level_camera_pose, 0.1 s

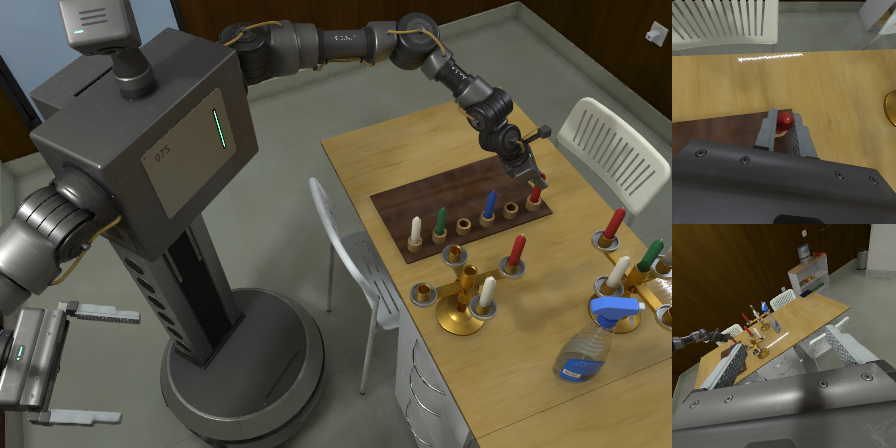R -297 616 283, 95 30 3, -2 16 -99, 110. L 463 1084 977, 64 77 2, 2 0 -100, 19. Camera 1195, -5 78 62, 100 6 0
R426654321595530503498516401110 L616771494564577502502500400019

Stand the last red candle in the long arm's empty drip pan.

L614760493564577500501500400000
